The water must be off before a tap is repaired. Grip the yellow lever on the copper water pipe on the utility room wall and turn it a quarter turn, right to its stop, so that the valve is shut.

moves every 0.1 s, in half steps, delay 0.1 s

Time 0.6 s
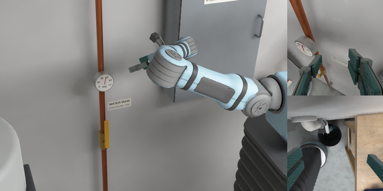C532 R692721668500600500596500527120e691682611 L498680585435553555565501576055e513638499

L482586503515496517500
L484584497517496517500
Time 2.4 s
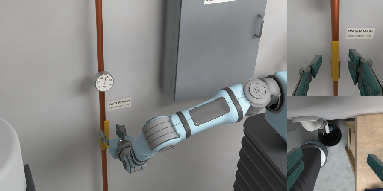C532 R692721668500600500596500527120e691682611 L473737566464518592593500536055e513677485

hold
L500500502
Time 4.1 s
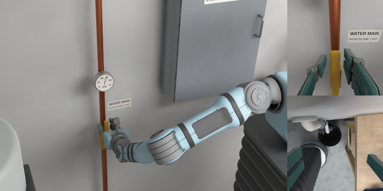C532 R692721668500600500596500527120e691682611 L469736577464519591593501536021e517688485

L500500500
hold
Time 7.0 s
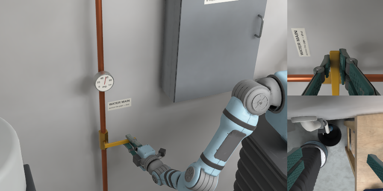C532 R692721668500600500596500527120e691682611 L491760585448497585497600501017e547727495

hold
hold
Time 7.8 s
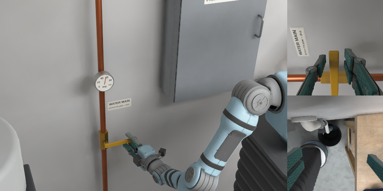C532 R692721669500600500596500527120e691682611 L491760585447500585500600500057e547726493

L527498452
L536498430
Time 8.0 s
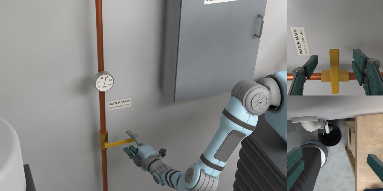C532 R692721669500600500596500527120e691682611 L493760581447500585499600499070e548725488

L541498420
L539498424
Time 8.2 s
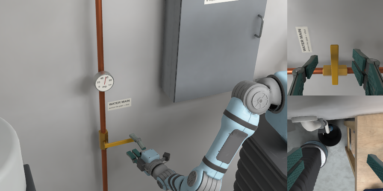C532 R692721668500600500596500527120e691682611 L497760574447500585499600499070e549722481

L532500436
L518500461
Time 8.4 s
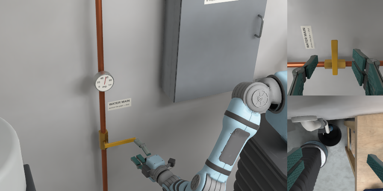C532 R692721668500600500596500527120e691682611 L501760566447501585499600499070e551719475

L507500486
hold
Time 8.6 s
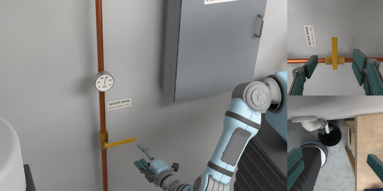C532 R692721668500600500596500527120e691682611 L502760563447500585499600499070e551719474

hold
hold
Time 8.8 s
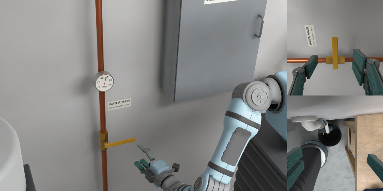C532 R692721668500600500596500527120e691682611 L502760563447500585499600500070e551719474

hold
hold
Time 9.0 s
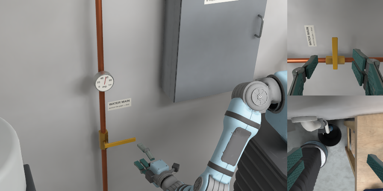C532 R692721668500600500596500527120e691682611 L502760563447500585499600500070e551719474

hold
hold
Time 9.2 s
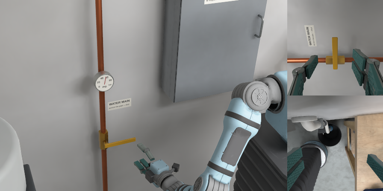C532 R692721668500600500596500527120e691682611 L502760563447500585499600500070e551719474

hold
hold
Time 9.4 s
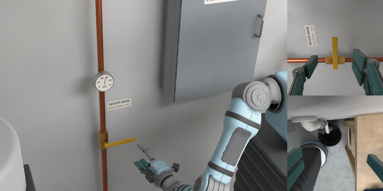C532 R692721668500600500596500527120e691682611 L502760563447500585499600500070e551719474

hold
hold
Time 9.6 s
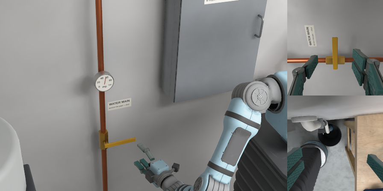C532 R692721668500600500596500527120e691682611 L502760563447500585499600500070e551719474

done
